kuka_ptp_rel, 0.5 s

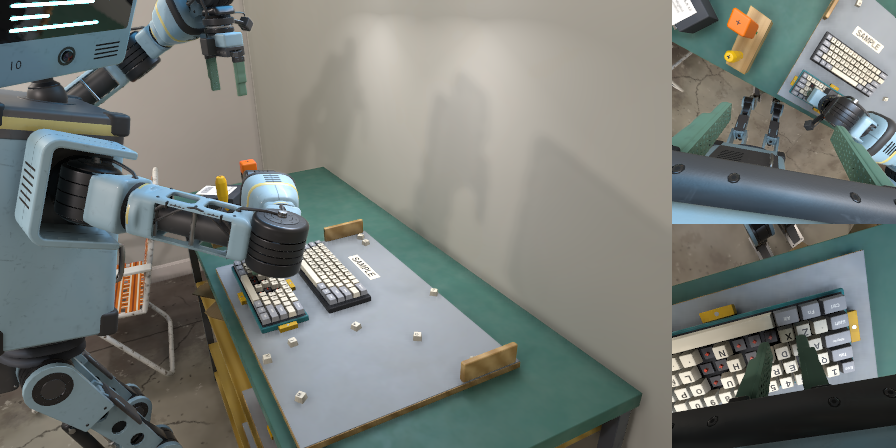R joints 82 54 -79 123 83 -86 -94, 356 -204 920, -13 13 -98, 33 94 8, 28. L joints 135 -7 -73 57 -71 115 -107, 426 -70 1316, 0 0 -100, 0 -100 0, 110. Torso joints 478. Base. Camera -163 -1144 1516, 58 70 -43, 75 -66 -5

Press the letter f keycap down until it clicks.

R: PTP_REL {A1 -1.79, A2 -0.15, A3 -0.96, A4 -1.45, A5 -2.23, A6 1.64, A7 -1.37}
L: PTP_REL {A1 0.21, A2 -0.60, A3 -0.14, A4 -1.27, A5 -0.25, A6 0.15, A7 -0.73}
